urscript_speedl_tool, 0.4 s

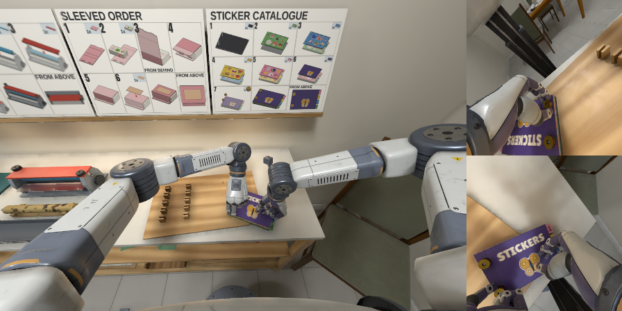R 108 573 269, -56 82 -10, 81 57 14, 13, tips 15 33 124, 24 61 125, 6 61 125, -10 40 66, -21 39 59. L -4 577 290, -1 100 -4, 7 4 100, 17, tips 16 -31 124, 25 -62 125, 6 -63 125, -10 -43 56, -22 -42 51. Base. Head -3 45. Camera 623, 0 71 70, 100 0 0

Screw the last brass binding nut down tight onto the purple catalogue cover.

speedl(in_tool([0.000, 0.000, 0.000, 0.00, 0.00, 0.00]), a=5) # right
rq_move(201) # right
set_thumb([0.000, 0.000, 0.000]) # right
set_index([0.000, 0.000, 0.000]) # right
set_middle([0.000, 0.000, 0.000]) # right
set_ring([0.000, 0.000, 0.000]) # right
set_little([0.000, 0.000, 0.000]) # right
speedl(in_tool([0.003, 0.001, -0.010, 0.01, -0.05, -1.13]), a=5) # left
rq_move(190) # left
set_thumb([-0.002, 0.003, 0.000]) # left
set_index([0.000, -0.008, 0.000]) # left
set_middle([-0.001, -0.004, 0.000]) # left
set_ring([0.000, 0.001, 0.010]) # left
set_little([-0.001, 0.001, 0.007]) # left
set_base([0.000, 0.000, 0.000])
set_head([0.00, 0.00])
